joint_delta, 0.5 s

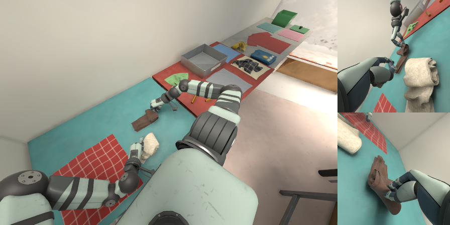R joints 169 109 -5 105 40 -10 -131, 422 -321 854, 16 16 -97, 65 72 23, 4, tips 13 26 106, 19 42 106, 3 42 107, -10 39 102. L joints 87 -4 27 128 -65 73 -112, 310 -88 878, 26 -25 -93, -64 67 -36, 0, tips 27 -66 79, 24 -92 102, 5 -34 53, -8 -32 49. Torso joints 773. Base. Head -52 58. Camera 96 -57 1491, 32 -42 -85, -79 -62 0

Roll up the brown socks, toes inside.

R434483544509472493507496t501521493i498491497m501493496r500499500 L500500499500499500500500t500500500i500501500m500500500r500500500 B500500510
